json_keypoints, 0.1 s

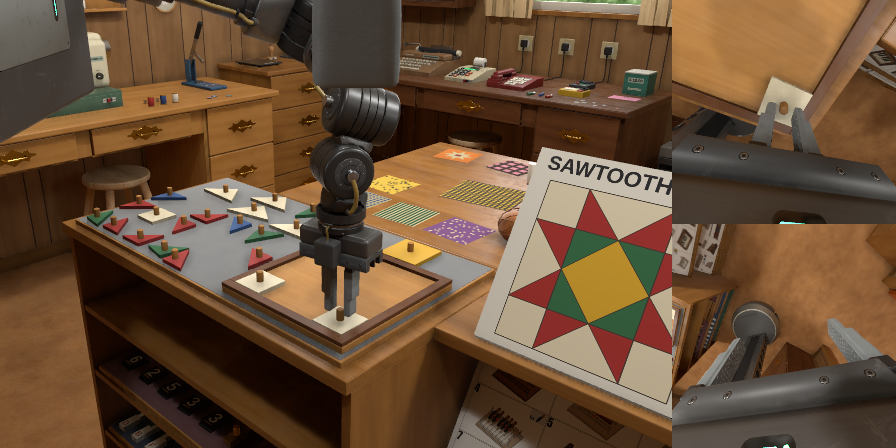R 426 -434 1302, 0 0 -100, 0 -100 0, 110. L 446 175 859, 0 0 -100, 83 -56 0, 23. Base. Camera 417 -657 1318, 3 93 -37, 100 -3 0
{"right": {"points": [425.7, -434.5, 1421.7, 425.7, -369.5, 1301.7, 425.6, -499.5, 1301.7]}, "left": {"points": [445.7, 174.5, 979.1, 463.3, 162.8, 859.0, 427.9, 186.5, 859.1]}, "base": [0.0, 0.0, 0.000]}

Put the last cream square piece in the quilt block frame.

{"right": {"points": [425.4, -434.5, 1421.8, 425.4, -369.4, 1301.9, 425.4, -499.4, 1301.8]}, "left": {"points": [430.4, 193.5, 1000.4, 448.0, 181.8, 880.4, 412.6, 205.5, 880.4]}}
